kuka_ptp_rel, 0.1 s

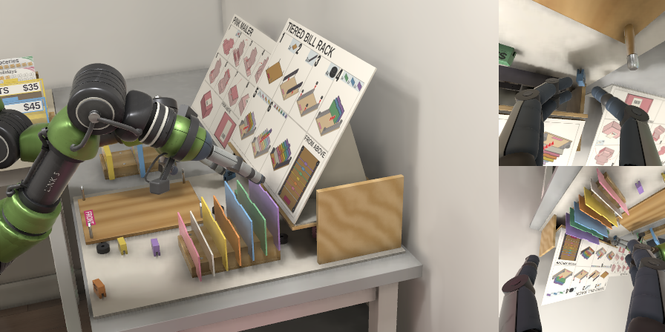R joints 30 16 127 21 -88 -137, 570 -345 240, 50 50 -70, -71 71 0, 126, tips 0 -75 146, 12 74 147, -12 74 147. L joints -27 23 81 -57 -101 -41, 678 94 52, 68 19 -71, -30 95 -4, 28, tips 0 23 145, 12 -22 147, -12 -22 147. Torso joints 556. Base. Camera 352 -1324 691, 25 88 -41, 95 -29 -5

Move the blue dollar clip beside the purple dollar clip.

L: PTP_REL {A1 0.17, A2 0.61, A3 -1.41, A4 0.04, A5 0.12, A6 0.78}
L: GRIP(28.8)
